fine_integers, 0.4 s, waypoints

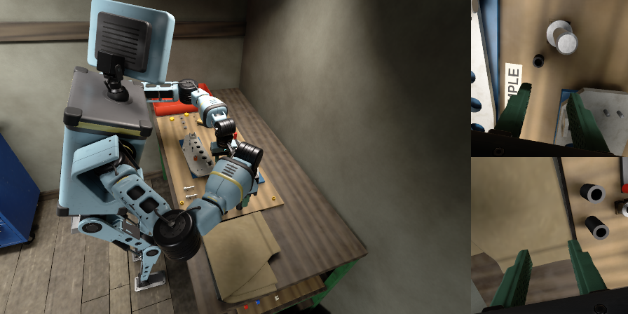R 440 -382 203, 0 0 -100, 2 100 0, 41. L 465 -93 104, -1 0 -100, -100 9 1, 40. Base. Camera 164 -874 903, 32 67 -67, 93 -35 9
43959,-38156,20334,247,31367,-71,4127,46505,-9311,10428,21169,-23178,-75,4043,0,0,0

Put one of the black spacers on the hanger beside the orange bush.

43957,-38148,20328,12,31408,10,4127,48438,-11423,7304,19916,-24276,57,4043,0,1,0
